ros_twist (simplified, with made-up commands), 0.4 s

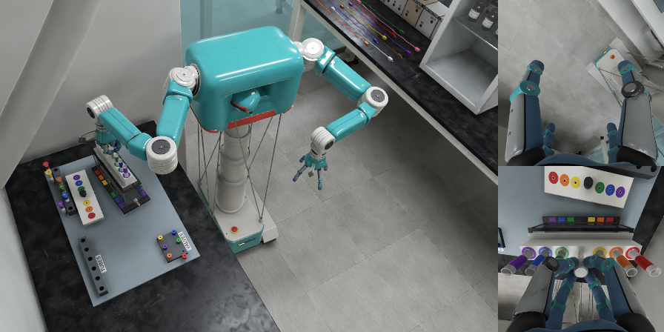R 54 -561 236, 1 0 -100, -85 52 0, 13, tips 0 -13 122, 13 0 123, 0 13 123, -13 0 123. L 394 138 152, 0 0 -100, 0 -100 0, 126, tips 0 73 123, 73 0 123, 0 -73 123, -73 0 123. Base. Camera 1141 -641 1483, -52 33 -79, 44 89 9

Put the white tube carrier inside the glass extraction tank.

right_twist: {linear: {x: 0.000, y: 0.001, z: -0.019}, angular: {x: 0.01, y: 0.01, z: 0.00}}
right_gripper: {position: 0.000}
right_thumb: {thumb_x: 0.000, thumb_y: 0.000, thumb_z: 0.000}
right_index: {index_x: 0.000, index_y: 0.000, index_z: 0.000}
right_middle: {middle_x: 0.000, middle_y: 0.000, middle_z: 0.000}
right_ring: {ring_x: 0.000, ring_y: 0.000, ring_z: 0.000}
left_twist: {linear: {x: 0.000, y: 0.000, z: 0.000}, angular: {x: 0.00, y: 0.00, z: 0.00}}
left_gripper: {position: 0.126}
left_thumb: {thumb_x: 0.000, thumb_y: 0.000, thumb_z: 0.000}
left_index: {index_x: 0.000, index_y: 0.000, index_z: 0.000}
left_middle: {middle_x: 0.000, middle_y: 0.000, middle_z: 0.000}
left_ring: {ring_x: 0.000, ring_y: 0.000, ring_z: 0.000}
cmd_vel: {linear: {x: 0.000, y: 0.000}, angular: {z: 0.000}}
